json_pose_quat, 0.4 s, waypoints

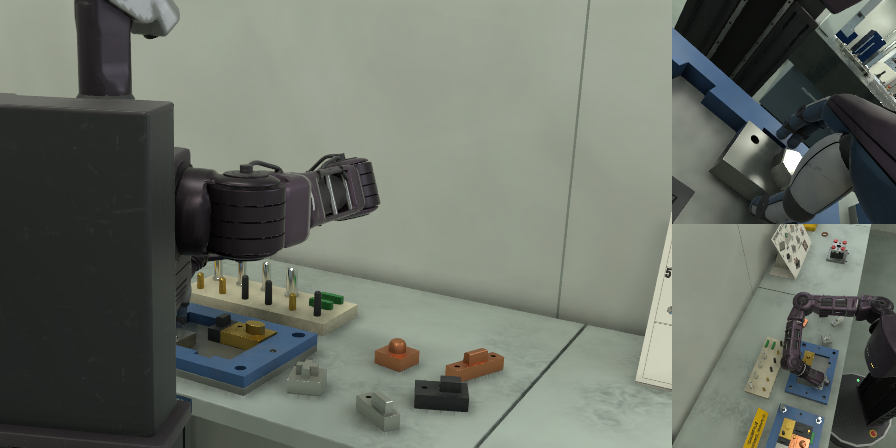R 322 20 856, -20 8 -98, -91 36 22, 55, tips 12 7 104, 20 74 105, 6 74 105, -8 34 55, -18 33 50. Base. Camera -949 -392 1371, 96 11 -25, 13 -99 3
{"arm": {"position": [0.322, 0.020, 0.856], "rotation": [0.062, 0.558, -0.823, -0.091], "gripper": 0.055, "thumb": [0.012, 0.007, 0.104], "index": [0.020, 0.074, 0.105], "middle": [0.006, 0.074, 0.105], "ring": [-0.008, 0.034, 0.055], "little": [-0.018, 0.033, 0.050]}, "base": [0.000, 0.000, 0.000]}

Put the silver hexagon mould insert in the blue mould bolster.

{"arm": {"position": [0.321, 0.020, 0.876], "rotation": [0.023, 0.561, -0.827, -0.031], "gripper": 0.053, "thumb": [0.012, 0.009, 0.105], "index": [0.020, 0.075, 0.105], "middle": [0.005, 0.074, 0.105], "little": [-0.018, 0.033, 0.049]}}
